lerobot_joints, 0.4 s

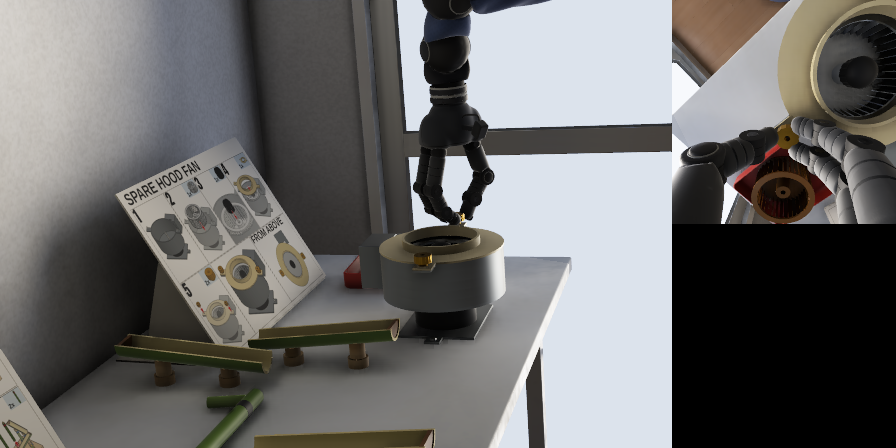R joints 125 50 -121 103 -83 20 82, 745 -390 951, -1 0 -100, 55 84 -1, 12, tips 0 -18 175, 15 17 177, -15 16 176. Torso joints 540. Base. Camera 38 1237 1412, 48 -84 -26, -87 -48 -9
{"j1.pos": 124.8, "j2.pos": 49.7, "j3.pos": -120.8, "j4.pos": 103.2, "j5.pos": -82.7, "j6.pos": 20.2, "j7.pos": 81.9, "grip.pos": 8, "thumb_x.pos": 0.0, "thumb_y.pos": -17.5, "thumb_z.pos": 175.4, "index_x.pos": 15.2, "index_y.pos": 17.0, "index_z.pos": 177.1, "middle_x.pos": -15.2, "middle_y.pos": 16.4, "middle_z.pos": 176.5, "t1.pos": 539.8, "forward.pos": 0.0, "left.pos": 0.0, "turn_left.pos": 0.0}

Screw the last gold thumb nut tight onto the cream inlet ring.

{"j1.pos": 126.7, "j2.pos": 49.0, "j3.pos": -123.7, "j4.pos": 103.7, "j5.pos": -80.6, "j6.pos": 21.1, "j7.pos": 117.3, "grip.pos": 0, "thumb_x.pos": 0.0, "thumb_y.pos": -3.4, "thumb_z.pos": 169.3, "index_x.pos": 15.2, "index_y.pos": 4.0, "index_z.pos": 171.9, "middle_x.pos": -15.2, "middle_y.pos": 7.1, "middle_z.pos": 172.7, "t1.pos": 540.3, "forward.pos": 0.0, "left.pos": 0.1, "turn_left.pos": 0.0}
